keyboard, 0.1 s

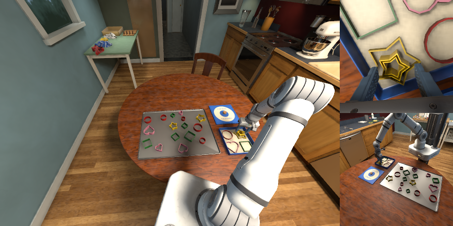R 531 717 455, 0 100 -1, -97 0 25, 55. Base. Camera 1517, 0 75 66, 100 0 0

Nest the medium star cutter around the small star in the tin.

> a12 r5 w1 e1 z15
